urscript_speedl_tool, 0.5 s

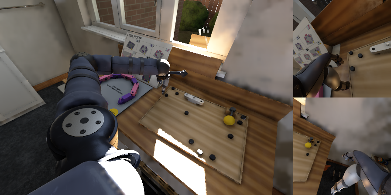R 426 223 90, 0 100 0, 83 0 56, 96, tips 15 -12 123, 21 106 124, 4 106 125, -13 107 122, -28 104 102. L 107 470 583, 0 100 0, -26 0 -96, 62, tips 15 -8 124, 23 -86 126, 6 -85 125, -10 -40 66, -22 -39 59. Head 56 43. Camera 1284, 0 69 73, 100 0 0

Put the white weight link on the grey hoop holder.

speedl(in_tool([0.000, 0.000, 0.000, 0.00, 0.00, 0.00]), a=5) # right
rq_move(0) # right
set_thumb([0.000, 0.000, 0.000]) # right
set_index([0.000, 0.000, 0.000]) # right
set_middle([0.000, 0.000, 0.000]) # right
set_ring([0.000, 0.000, 0.000]) # right
set_little([0.000, 0.000, 0.000]) # right
speedl(in_tool([0.274, -0.027, 0.007, -0.01, 0.00, 0.59]), a=5) # left
rq_move(89) # left
set_thumb([0.000, 0.000, 0.000]) # left
set_index([0.000, 0.000, 0.000]) # left
set_middle([0.000, 0.000, 0.000]) # left
set_ring([0.000, 0.000, 0.000]) # left
set_little([0.000, 0.000, 0.000]) # left
set_head([0.00, 0.00])
